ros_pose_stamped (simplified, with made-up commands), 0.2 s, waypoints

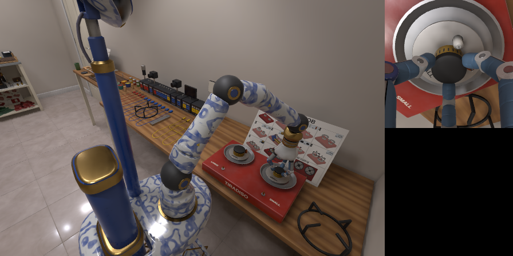R 512 -161 109, 1 0 -100, 63 -78 1, 37, tips 0 -26 146, 23 13 147, -23 13 146. Base. Camera -172 -395 731, 50 66 -56, 80 -60 1
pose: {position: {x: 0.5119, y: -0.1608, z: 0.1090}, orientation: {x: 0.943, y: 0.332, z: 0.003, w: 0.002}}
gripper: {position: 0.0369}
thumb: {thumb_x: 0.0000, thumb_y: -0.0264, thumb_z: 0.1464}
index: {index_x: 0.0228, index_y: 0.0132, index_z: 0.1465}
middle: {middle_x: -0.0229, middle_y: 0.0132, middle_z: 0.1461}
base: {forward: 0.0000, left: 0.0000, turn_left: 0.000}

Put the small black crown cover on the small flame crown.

pose: {position: {x: 0.5115, y: -0.1603, z: 0.1089}, orientation: {x: 0.943, y: 0.332, z: 0.003, w: 0.002}}
gripper: {position: 0.0421}
thumb: {thumb_x: 0.0000, thumb_y: -0.0294, thumb_z: 0.1468}
index: {index_x: 0.0259, index_y: 0.0152, index_z: 0.1469}
middle: {middle_x: -0.0251, middle_y: 0.0151, middle_z: 0.1465}
